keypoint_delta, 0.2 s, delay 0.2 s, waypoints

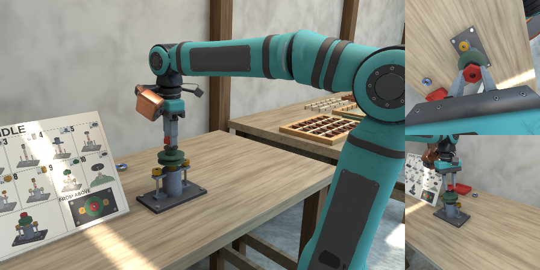R -92 303 906, 0 100 0, 44 0 -90, 35. Base. Camera 489, 0 31 95, 100 0 0

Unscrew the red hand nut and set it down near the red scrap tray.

R499497500505500451496501550 B500501500
